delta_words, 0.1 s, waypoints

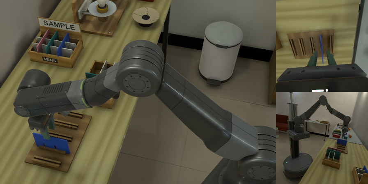R -290 994 710, 1 100 0, -26 0 -97, 31. Base. Camera 1119, 0 75 67, 100 -1 0

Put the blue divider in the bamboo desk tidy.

R left 1 down 1 away 1 ccw 1 B500500500
